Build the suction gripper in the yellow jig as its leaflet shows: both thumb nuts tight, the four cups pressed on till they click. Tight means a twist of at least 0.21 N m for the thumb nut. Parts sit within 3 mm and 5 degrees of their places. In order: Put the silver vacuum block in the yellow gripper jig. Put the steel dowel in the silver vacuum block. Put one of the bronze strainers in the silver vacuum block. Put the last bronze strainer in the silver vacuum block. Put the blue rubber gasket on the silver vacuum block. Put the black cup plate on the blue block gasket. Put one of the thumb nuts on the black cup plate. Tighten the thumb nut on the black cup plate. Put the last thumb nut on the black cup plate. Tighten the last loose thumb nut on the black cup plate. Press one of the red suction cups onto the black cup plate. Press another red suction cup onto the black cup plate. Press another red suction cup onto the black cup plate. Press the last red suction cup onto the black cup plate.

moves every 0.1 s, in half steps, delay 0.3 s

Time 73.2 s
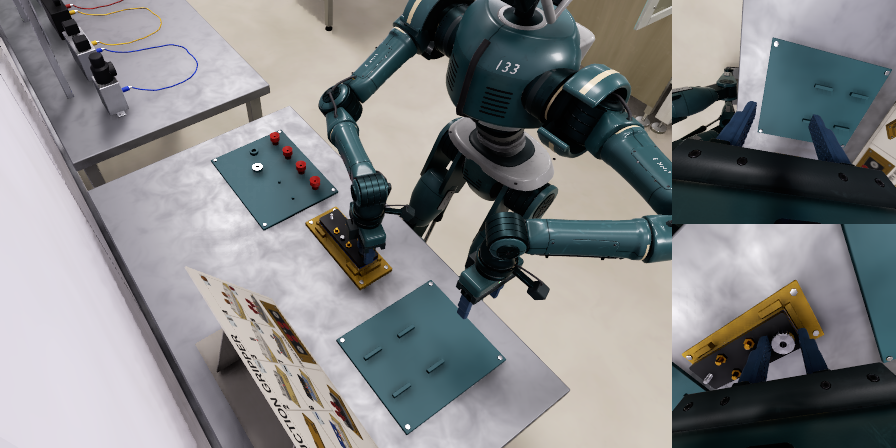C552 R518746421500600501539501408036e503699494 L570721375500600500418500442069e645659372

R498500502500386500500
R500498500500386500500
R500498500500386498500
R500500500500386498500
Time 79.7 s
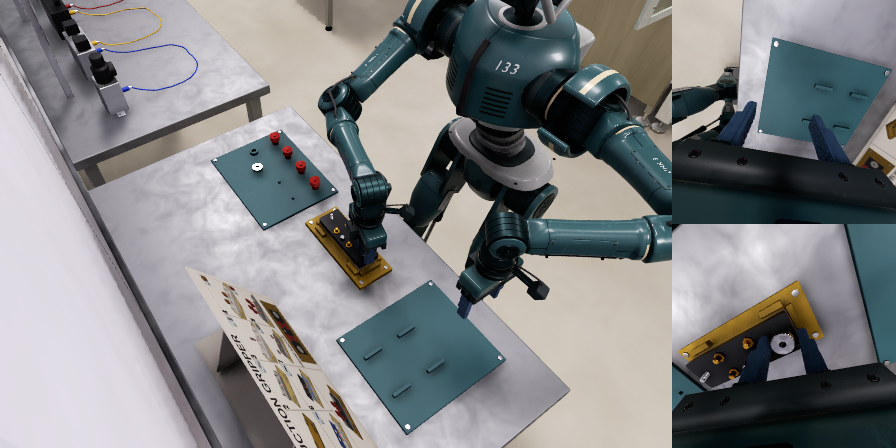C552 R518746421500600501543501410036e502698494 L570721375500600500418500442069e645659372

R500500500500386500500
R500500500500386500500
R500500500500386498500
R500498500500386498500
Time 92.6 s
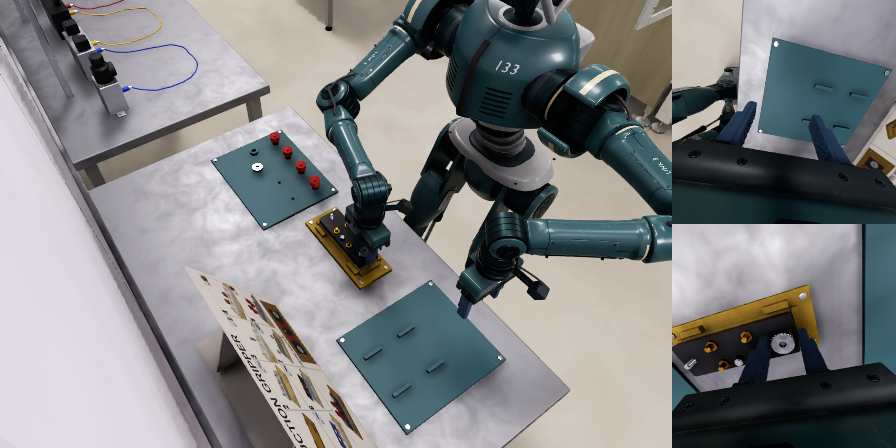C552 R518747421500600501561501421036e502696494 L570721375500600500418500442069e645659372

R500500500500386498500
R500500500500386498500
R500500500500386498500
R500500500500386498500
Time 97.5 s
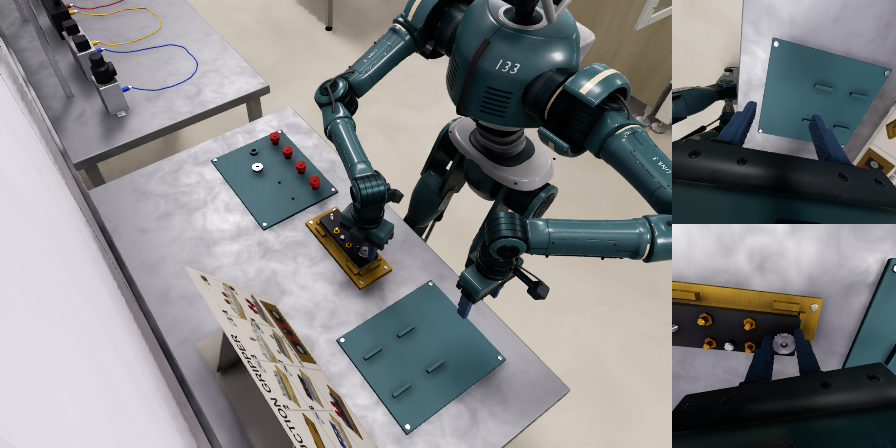C552 R518747421500600501579500438026e501695494 L570721375500600500418500442069e645659372

R500500500500496500500
hold
hold
hold
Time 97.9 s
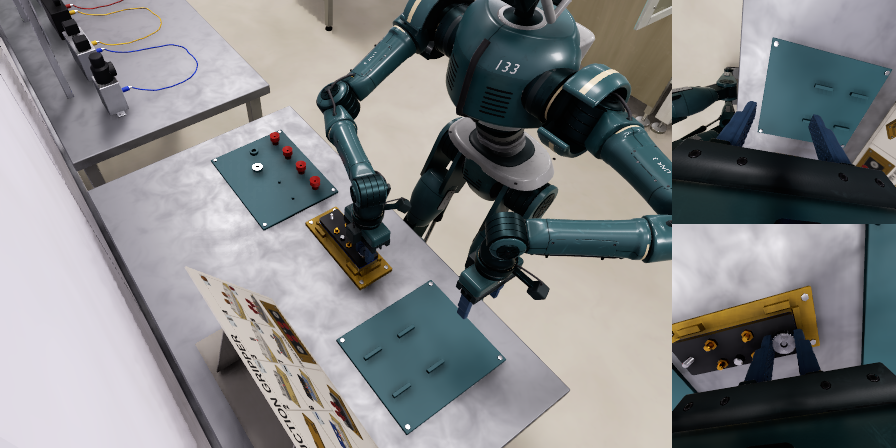C552 R518747421500600501551501414026e502698494 L570721375500600500418500442069e645659372

hold
R500500500500510500500
R500500500500520500500
R500500500500528500500
R500500500500528500500
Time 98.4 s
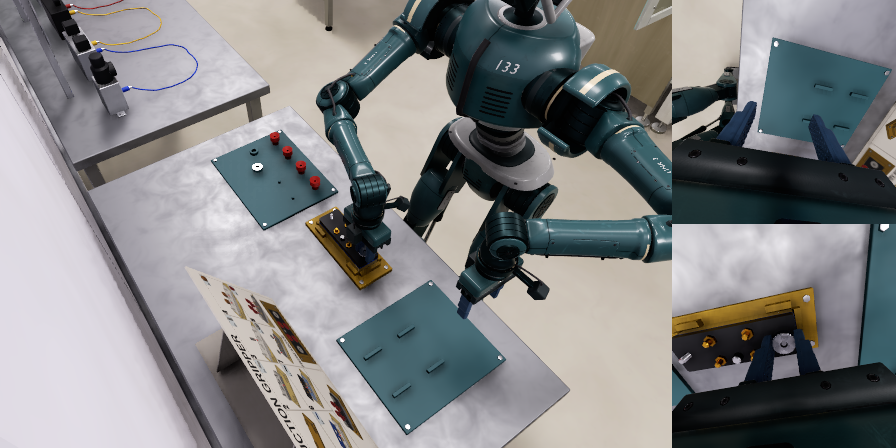C552 R518747421500600501559500420026e502697494 L570721375500600500418500442069e645659372

R500500500500518500500
hold
hold
R500500500500504500514
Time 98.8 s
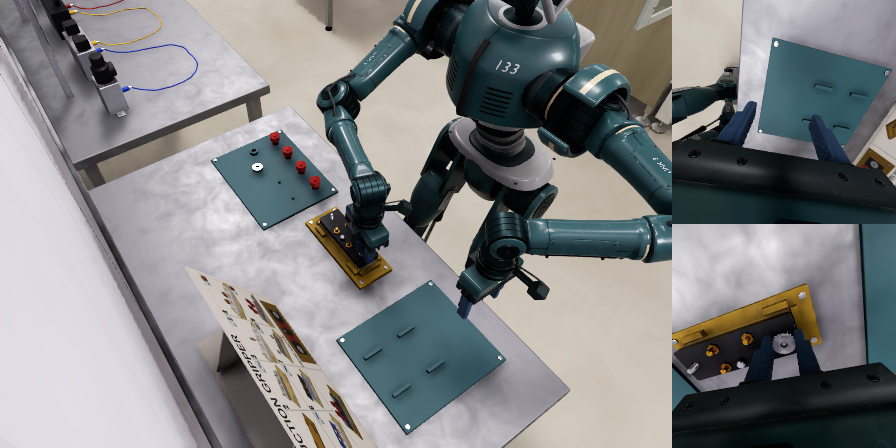C552 R518747421500600501546500411026e502698495 L570721375500600500418500442069e645659372

R500500500500504500510
hold
hold
R500498500
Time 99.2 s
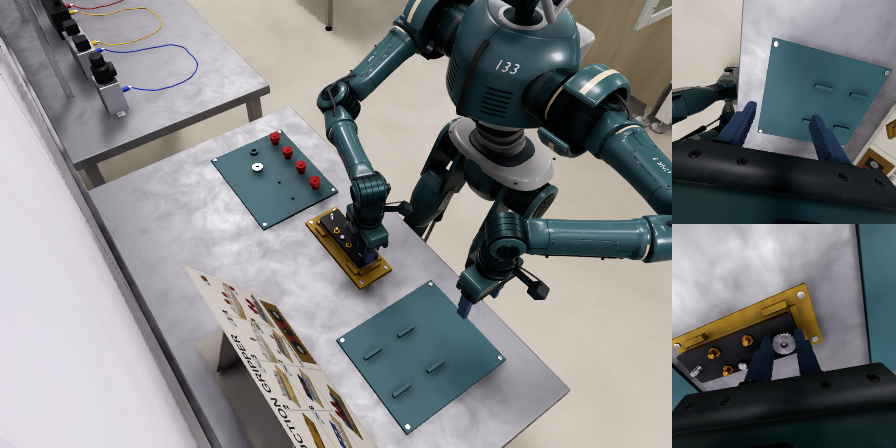C552 R518747421500600501544500410030e502698495 L570721375500600500418500442069e645659372

R498482500500498500500
R496468504500494500500
R484466516500480500500
R471472531500464500500
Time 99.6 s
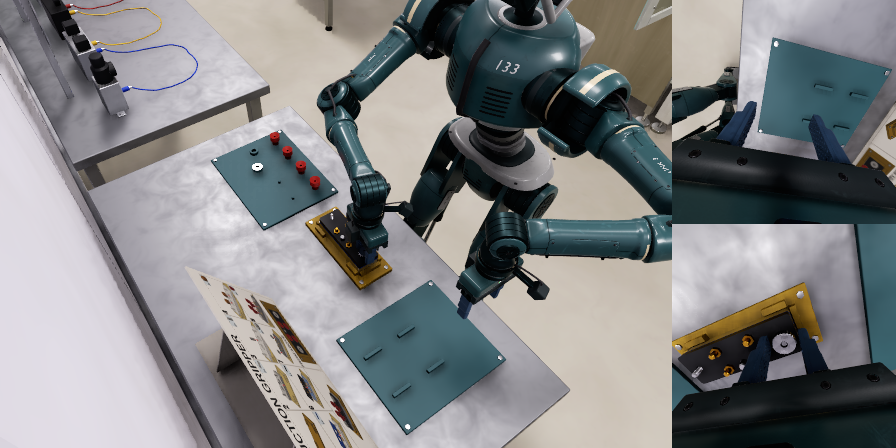C552 R518747421500600501543501410036e502698495 L570721375500600500418500442069e645659372

R455486547500450500500
R446500560500436500500
R434506572500418498500
R424508582500406498503
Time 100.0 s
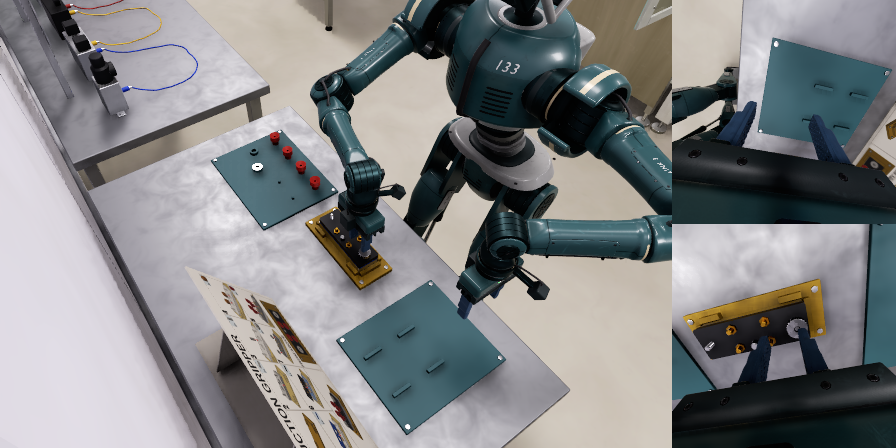C552 R513740426500600500560500420036e498695498 L570721375500600500418500442069e645659372

R419510590500400500500
R419510592500398500500
R419508590500398500500
R419508588500398500500
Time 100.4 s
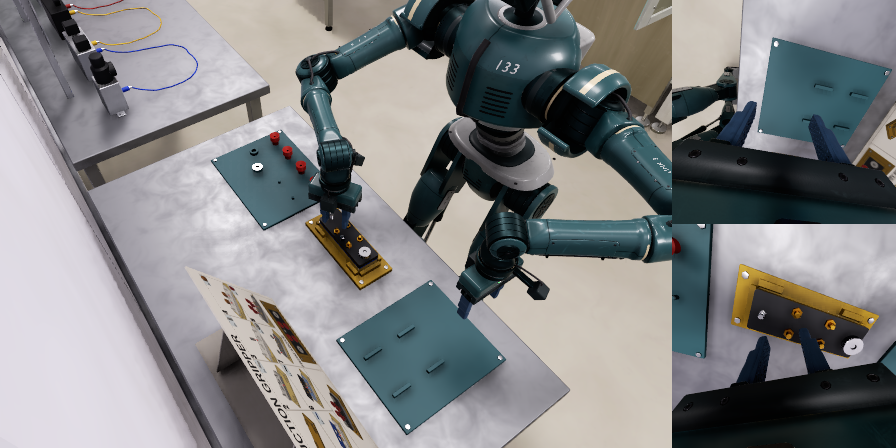C552 R498741442500600500595500470039e488692514 L570721375500600500418500442069e645659372

R417508590500396500500
R417510590500396500503
R417510590500398500500
R417508590502398500500
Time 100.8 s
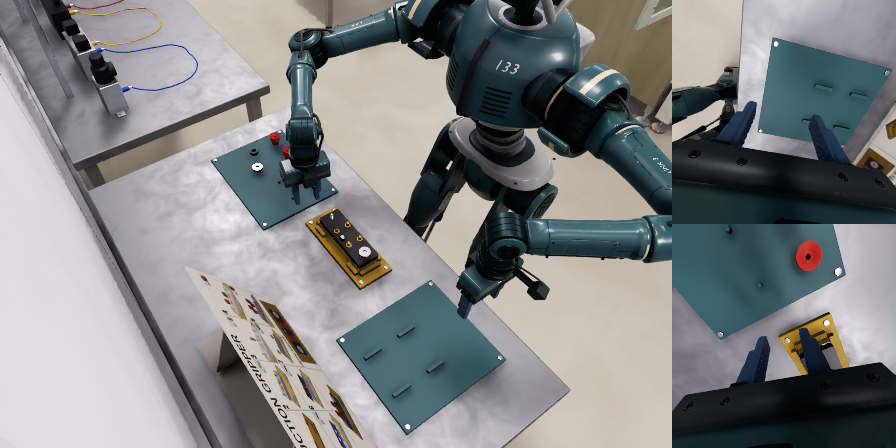C552 R480743462500600500590500544039e483688535 L570721375500600500418500442069e645659372

R418508586502400500500
R424508582500404500500
R434508572500418500500
R446506560500434500500
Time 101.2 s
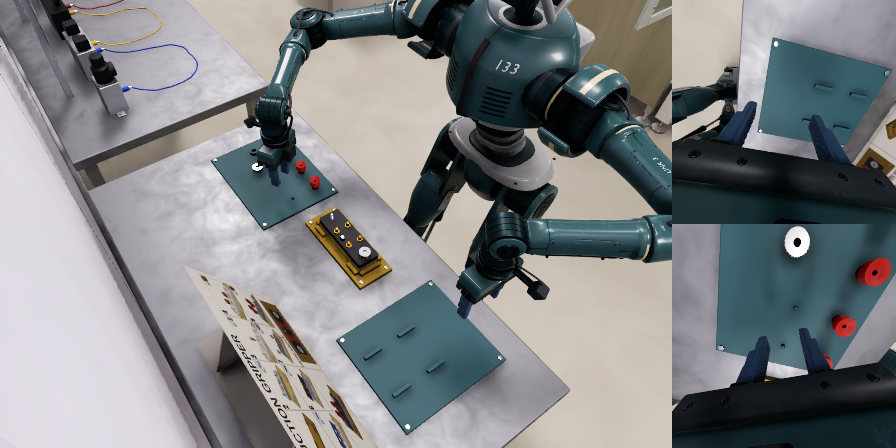C552 R462745482500600500534500594039e483683552 L570721375500600500418500442069e645659372

R463504541500452500500
R477502527500468502500
R488502510500484502500
hold
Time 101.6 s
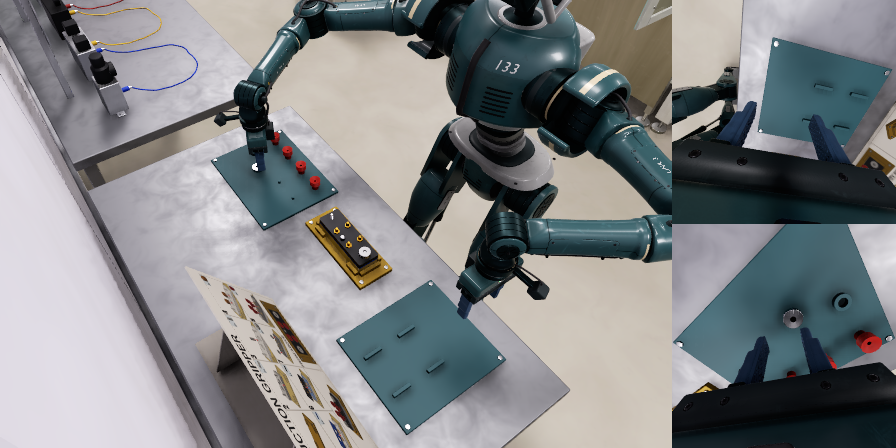C552 R449746496500600500479500598042e484681561 L570721375500600500418500442069e645659372

R500500500
hold
R500502500
R498512500
R498522500
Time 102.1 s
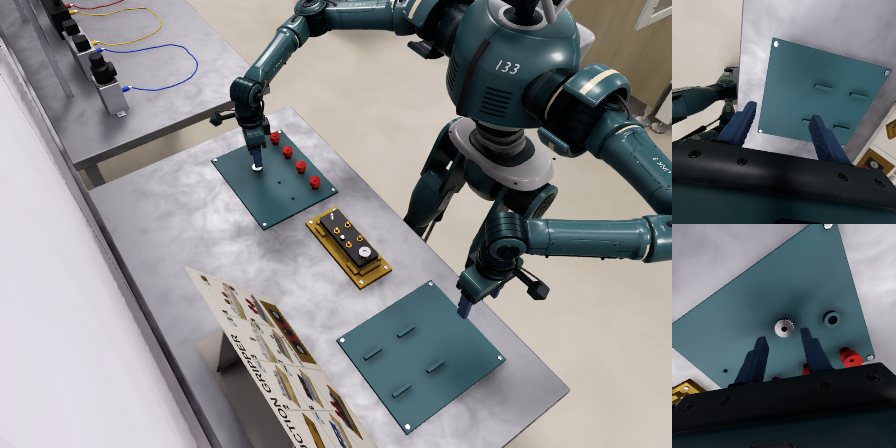C552 R447747498500600500469500595042e485681563 L570721375500600500418500442069e645659372

R500530500
R500534500
R500530500
R500524500
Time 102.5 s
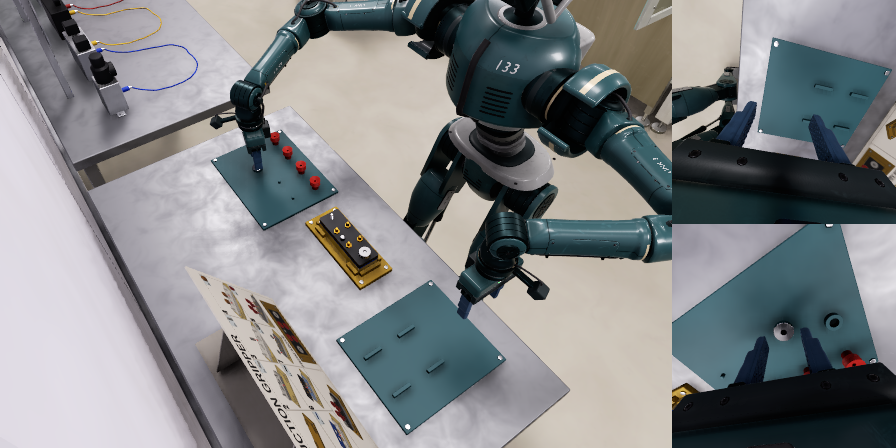C552 R446750498500600500469500595042e485681562 L570721375500600500418500442069e645659372

R500514500
R500504500502500500500
hold
R500500500500500500473
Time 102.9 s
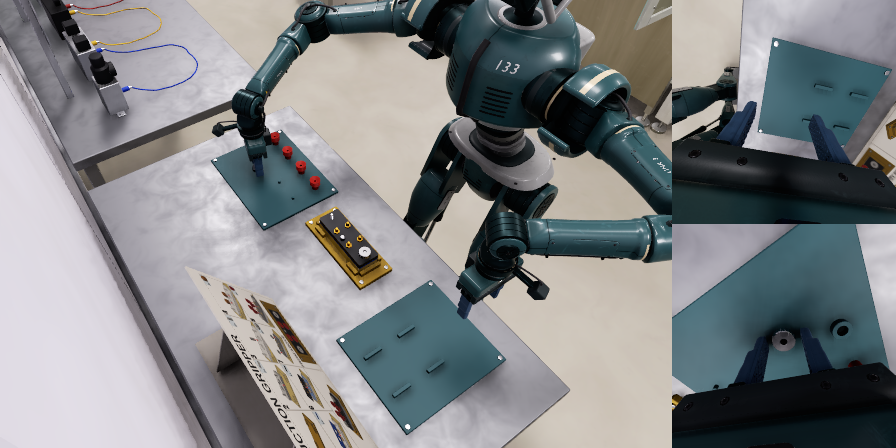C552 R446756498500600500469500595042e485684561 L570721375500600500418500442069e645659372

hold
R500500500
hold
hold
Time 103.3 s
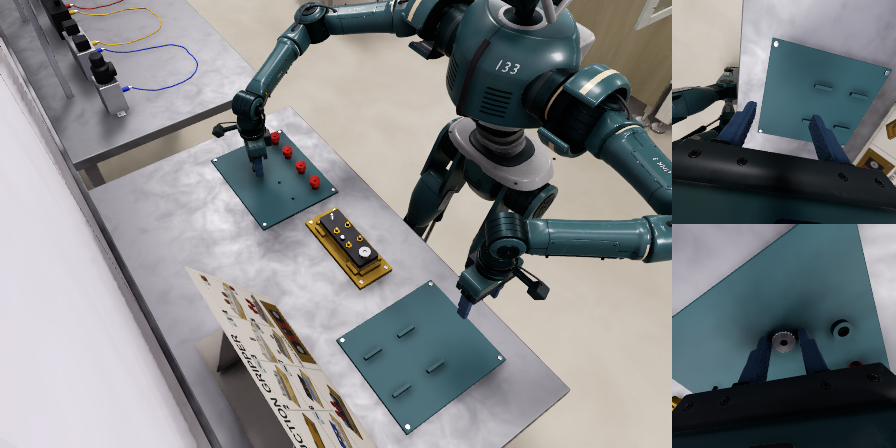C552 R446756498500600501469499595031e485684561 L570721375500600500418500442069e645659372

hold
R500480500
R500460500
R500440498
R506432494500498498500
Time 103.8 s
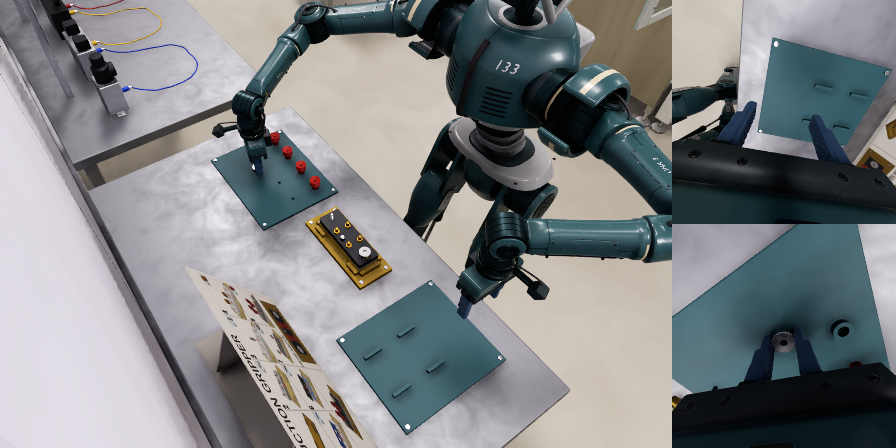C552 R446756498500600501469499595026e485684561 L570721375500600500418500442069e645659372

R517438479500492498500
R533456465500486500500
R551478449500482500500
R562496436500478500500
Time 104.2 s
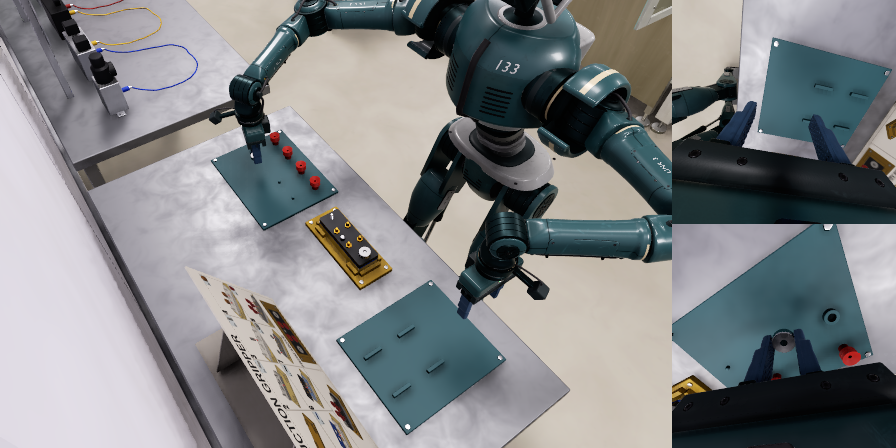C552 R447743497500600500468500595026e485680562 L570721375500600500418500442069e645659372

R574506424500472498500
R584506416500468498500
R587506411500466500500
R589506409500466500500
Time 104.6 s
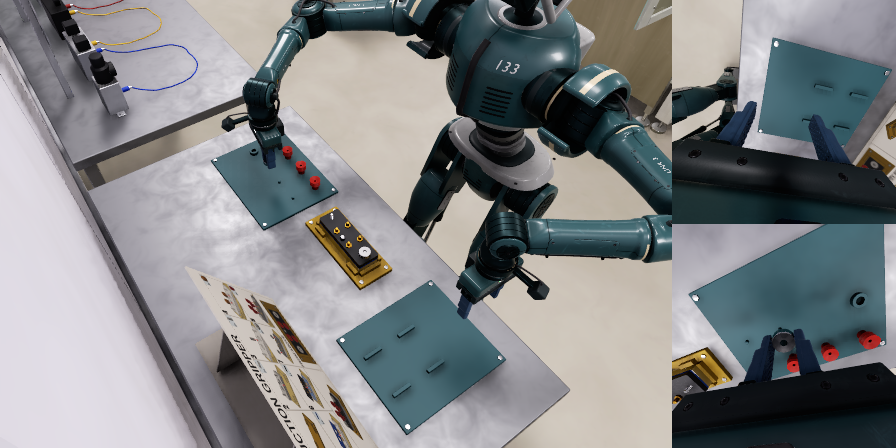C552 R459739485500600500454500589026e483679558 L570721375500600500418500442069e645659372

R587506409500466498500
R585504411498466498500
R580504420498470500500
R570504430498474500500
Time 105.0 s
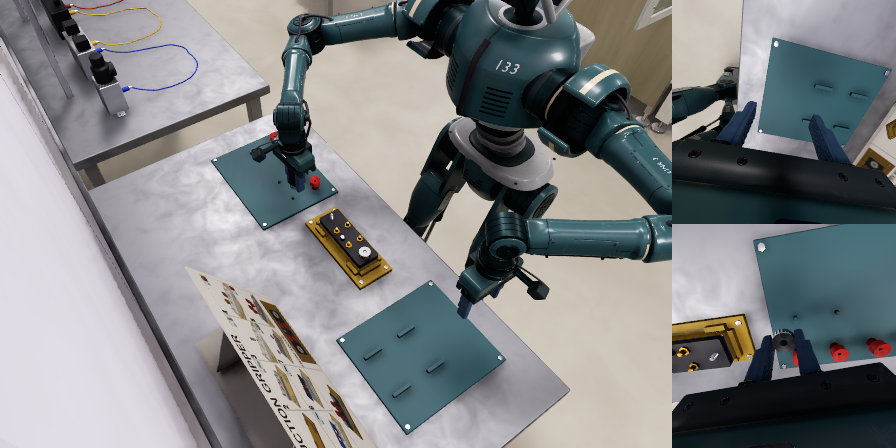C552 R478741466500600501433499574026e482682543 L570721375500600500418500442069e645659372

R551504449500480500500
R531502467500488500500
R516500484
hold
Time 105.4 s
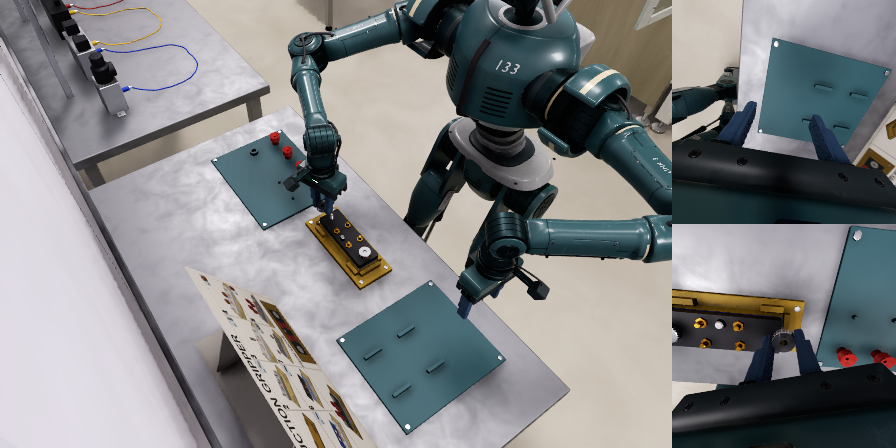C552 R494741450500600500419500558026e483685526 L570721375500600500418500442069e645659372

hold
hold
R500502502500498500500
R502504506
R504504510
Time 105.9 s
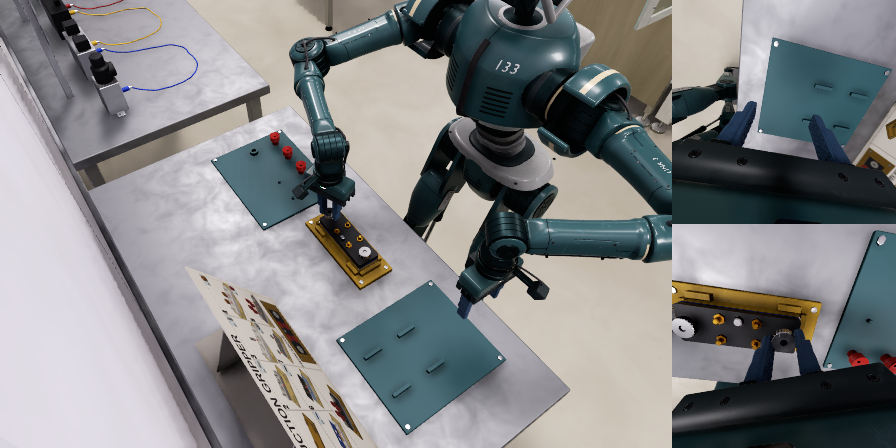C552 R497742447500600500417500555026e484685521 L570721375500600500418500442069e645659372

R506504510
R506504510
R504506508
R500508502
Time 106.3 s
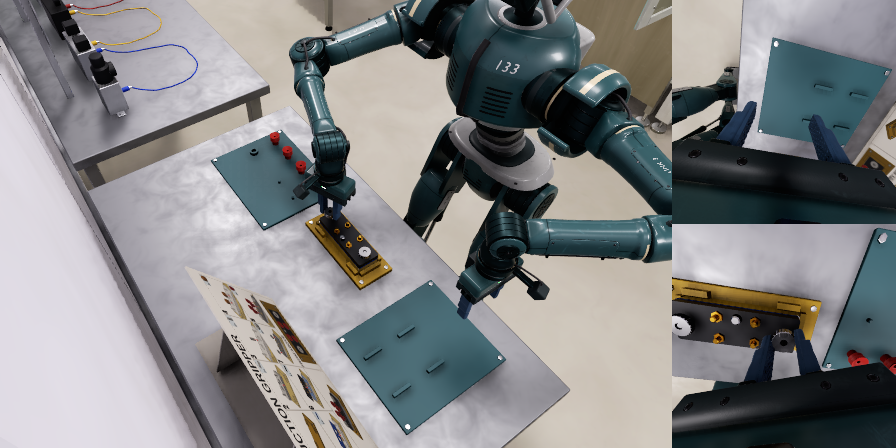C552 R497742448500600500416500555026e484685522 L570721375500600500418500442069e645659372

R500510500
R500510500
R500512500
R500508500
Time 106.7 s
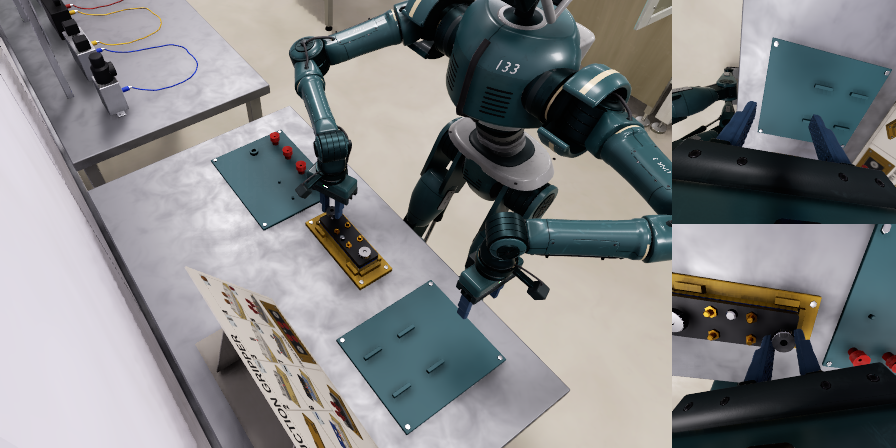C552 R498744449500600500416500555026e484686523 L570721375500600500418500442069e645659372

R500500500
hold
hold
hold
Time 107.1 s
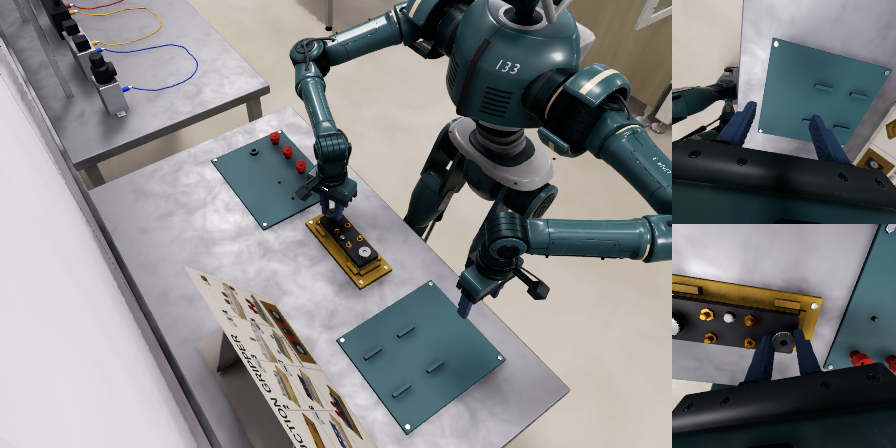C552 R498745449500600500416500555026e484687523 L570721375500600500418500442069e645659372

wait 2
R500500500500546500500
R500500500500594500500
R500500500500612500500
R500500500500612500500
R500500498500610500500
R500500500500612500500
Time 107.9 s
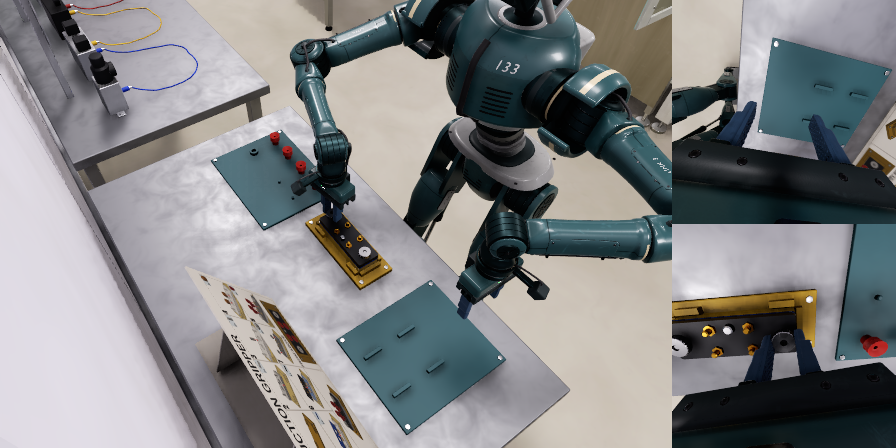C552 R498745449500600500439500579026e485688523 L570721375500600500418500442069e645659372

R500500500500612500500
R500500500502612500500
R500500500502612500500
R500500500502612500500
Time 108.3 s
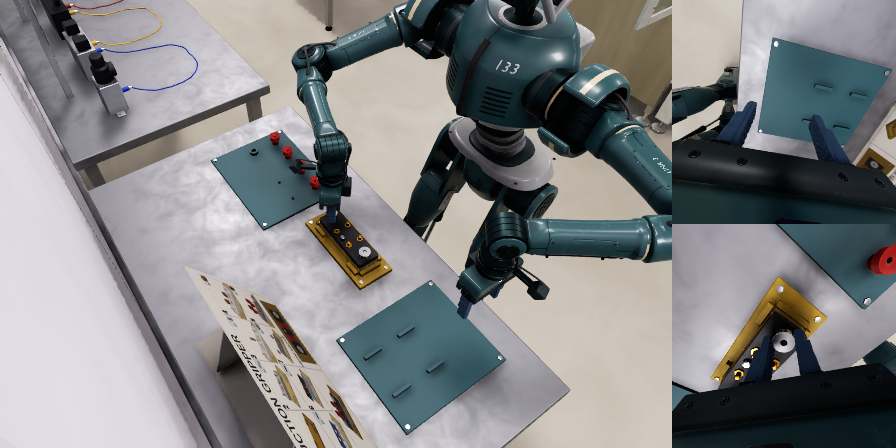C552 R498745449500600500518500598026e486691523 L570721375500600500418500442069e645659372

R500500500502610500500e510524498
R500500500502612500500
R500500500500612500500
R500500500500612500500
